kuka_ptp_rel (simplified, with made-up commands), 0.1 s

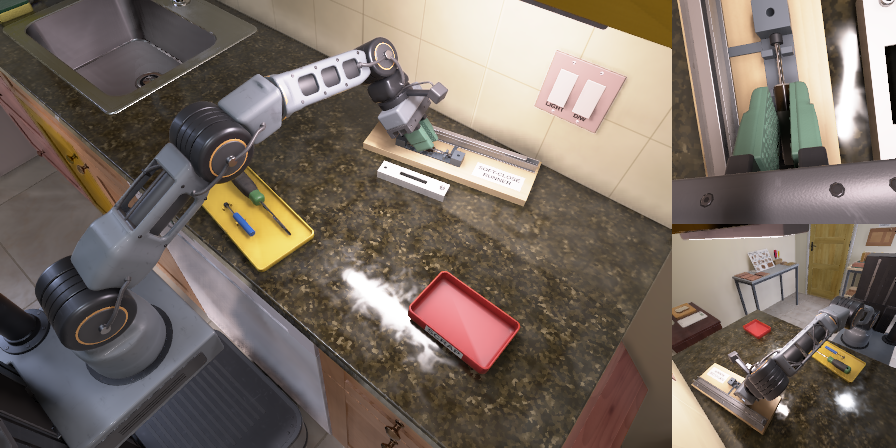R joints 6 54 46 -40 70 -98, 698 -184 45, 16 -63 -76, -97 -23 -1, 12. Torso joints 404. Base. Camera 91 -520 686, 42 42 -80, 67 -74 -3

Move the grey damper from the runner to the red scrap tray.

PTP_REL {A1 -0.01, A2 -0.05, A3 -0.32, A4 0.08, A5 0.28, A6 -0.23}
GRIP(8.2)
